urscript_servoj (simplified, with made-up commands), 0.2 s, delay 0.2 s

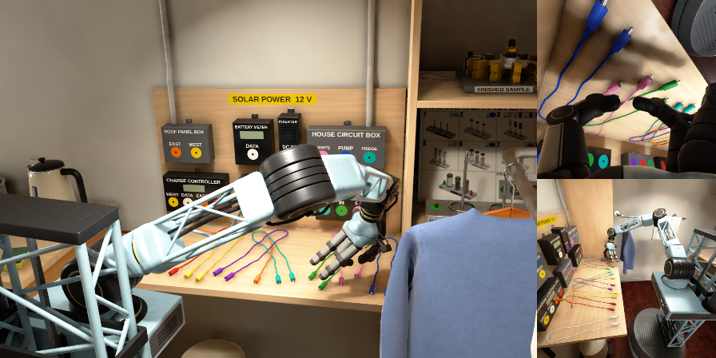R joints 90 60 66 96 -41 59 -149, 577 -451 61, 18 26 -95, -70 71 6, 18, tips 0 -22 157, 30 125 157, 0 20 160, -30 121 160. Torso joints 460. Base. Camera -755 -720 836, 87 34 -35, 35 -94 -5
servoj([1.5629, 1.0403, 1.1605, 1.6808, -0.7115, 1.0325, -2.6031])
rq_move(225)
set_thumb([0.000, -0.022, 0.157])
set_index([0.030, 0.125, 0.157])
set_middle([0.000, 0.020, 0.160])
set_ring([-0.030, 0.121, 0.160])
set_torso([0.460])
set_base([0.000, 0.000, 0.0000])

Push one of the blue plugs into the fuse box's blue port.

servoj([1.5514, 1.0455, 1.1523, 1.6851, -0.7183, 1.0168, -2.5941])
set_thumb([0.000, -0.021, 0.157])
set_ring([-0.030, 0.125, 0.157])
set_base([0.000, 0.000, -0.0002])
